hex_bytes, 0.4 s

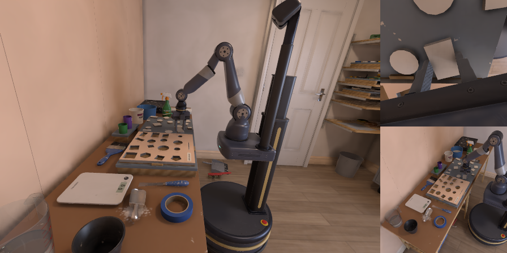R -39 403 1064, 0 100 0, 95 0 32, 41. Base. Camera 484, 2 34 94, 100 -7 0

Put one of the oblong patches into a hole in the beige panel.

74854860C807808950AF7800800800
